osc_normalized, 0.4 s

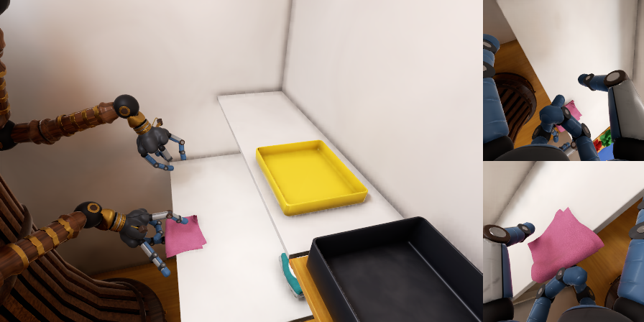R 395 9 810, 79 -8 -61, -60 6 -80, 75, tips 0 -85 179, 153 0 150, 0 10 179, 26 0 114. L 454 236 955, 42 -12 -90, 87 35 36, 42, tips 0 52 179, 139 0 161, 0 -9 179, 26 0 113. Camera 395 -660 1615, 30 75 -59, 94 -35 3

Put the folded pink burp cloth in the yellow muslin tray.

[0.003, -0.002, -0.002, 0.000, 0.000, 0.000, 0.39, 0.000, 0.139, -0.003, 0.000, 0.000, 0.000, 0.000, 0.000, 0.000, 0.000, 0.000, 0.000, 0.000, 0.000, 0.000, 0.000, 0.000, 0.000, 0.56, 0.000, 0.000, 0.000, 0.000, 0.000, 0.000, 0.000, 0.000, 0.000, 0.000, 0.000, 0.000]
